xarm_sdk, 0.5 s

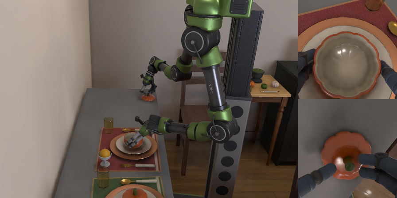R 364 -601 797, 0 -14 -99, -64 -76 11, 32, tips 0 -25 129, 12 24 131, -12 24 131. L 362 20 817, 61 -20 -77, -31 -95 0, 96, tips 0 57 146, 12 -56 147, -12 -57 147. Base. Camera 147 1464 1768, 9 -89 -44, -99 -12 4
right.set_servo_cartesian([364.5, -600.6, 797.4, 173.9, -5.2, -39.8])
right.set_gripper_position(214)
right.move_thumb(0.0, -24.7, 129.3)
right.move_index(11.5, 23.9, 130.9)
right.move_middle(-11.5, 24.2, 130.9)
left.set_servo_cartesian([362.4, 20.1, 817.3, 179.7, -39.8, -17.6])
left.set_gripper_position(649)
left.move_thumb(0.0, 57.1, 145.8)
left.move_index(11.5, -55.6, 146.7)
left.move_middle(-11.5, -56.9, 147.1)
base.move(0.0, 0.0, 0.0)

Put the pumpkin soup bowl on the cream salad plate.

right.set_servo_cartesian([363.8, -599.8, 789.8, 173.9, -5.1, -39.8])
right.set_gripper_position(217)
right.move_thumb(0.0, -25.3, 130.1)
right.move_index(11.5, 24.0, 130.8)
right.move_middle(-11.5, 24.3, 130.8)
left.set_servo_cartesian([362.7, 20.4, 812.9, 179.7, -39.9, -17.6])
left.set_gripper_position(550)
left.move_thumb(0.0, 45.7, 146.7)
left.move_index(11.5, -45.0, 147.7)
left.move_middle(-11.5, -48.9, 147.9)
base.move(0.1, 0.1, 0.0)
